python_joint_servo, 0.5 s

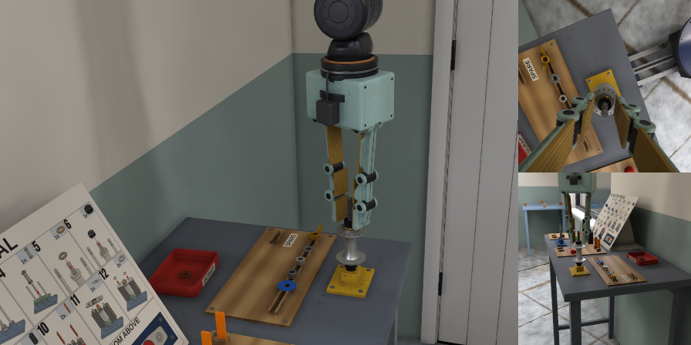R joints 7 37 107 0 36 112, 763 -93 143, 0 0 -100, -87 49 0, 34. Torso joints 164. Camera 548 861 612, 34 -86 -37, -94 -35 -6
arm.servo_j([0.124, 0.642, 1.868, -0.006, 0.632, 1.962])
arm.gripper.move(0.034)
torso.move(0.164)

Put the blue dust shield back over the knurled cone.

arm.servo_j([0.099, 0.600, 1.778, -0.004, 0.759, 1.855])
arm.gripper.move(0.045)
